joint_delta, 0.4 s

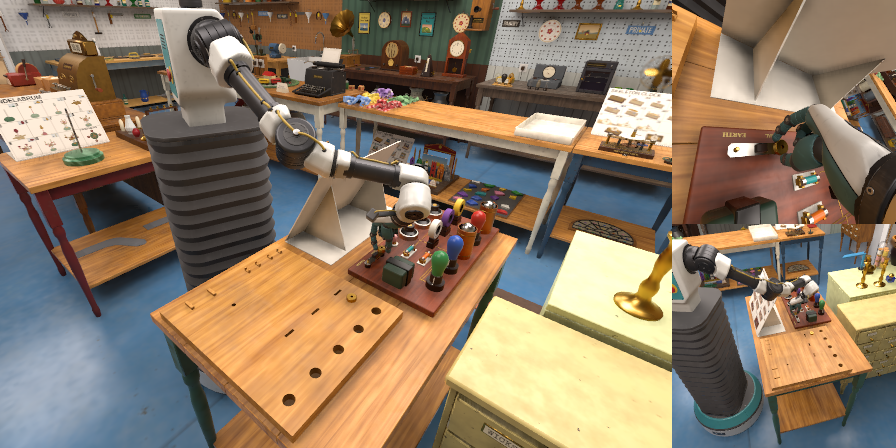R joints 16 50 49 82 -94 -114, 309 -544 29, 0 0 -100, 15 99 0, 2, tips 1 34 124, 29 57 124, 7 45 70, -10 42 62, -21 41 56. Torso joints 445. Base. Camera -219 -1184 597, 43 74 -51, 87 -50 1

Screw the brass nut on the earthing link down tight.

R499500502501500501498t512508498i494493497m500500499r500500500l500500499 B500500500
